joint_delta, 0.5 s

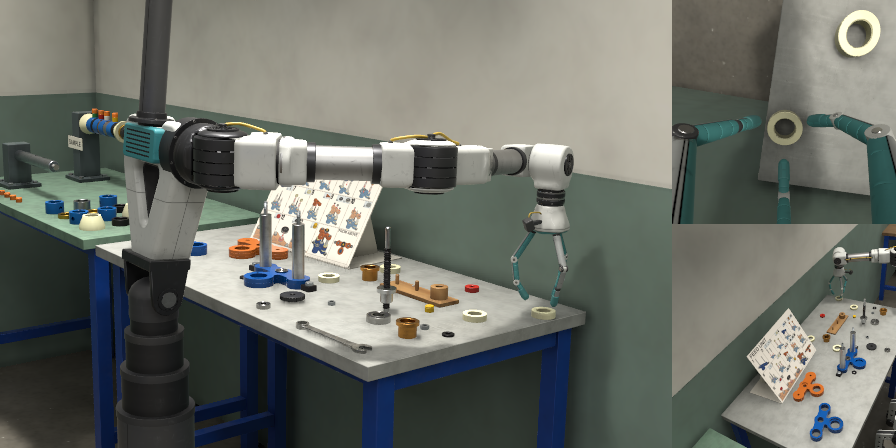R joints 95 40 -94 60 92 -86 -51, 732 -406 46, 0 0 -100, 34 94 0, 66, tips 0 -39 199, 34 19 199, -34 19 199. Torso joints 285. Base. Camera -894 -1839 644, 58 79 -21, 80 -59 1

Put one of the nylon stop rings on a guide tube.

R482492501486494516495499t500500500i500500500m500500500 B500500500
